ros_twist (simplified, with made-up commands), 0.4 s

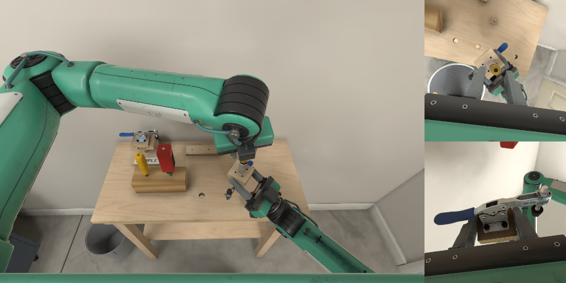R 442 -80 213, 49 71 51, -83 56 1, 56. L 435 -75 326, 30 -14 -94, 10 -98 18, 32. Base. Head 0 50. Camera 132 -2 730, 64 0 -77, 0 -100 0

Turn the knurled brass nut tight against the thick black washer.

right_twist: {linear: {x: 0.000, y: 0.000, z: 0.000}, angular: {x: 0.00, y: 0.00, z: 0.00}}
right_gripper: {position: 0.046}
left_twist: {linear: {x: 0.008, y: -0.012, z: -0.005}, angular: {x: -0.04, y: 0.55, z: 1.27}}
left_gripper: {position: 0.032}
cmd_vel: {linear: {x: 0.000, y: 0.000}, angular: {z: 0.000}}
head: {pan: 0.00, tilt: 0.00}
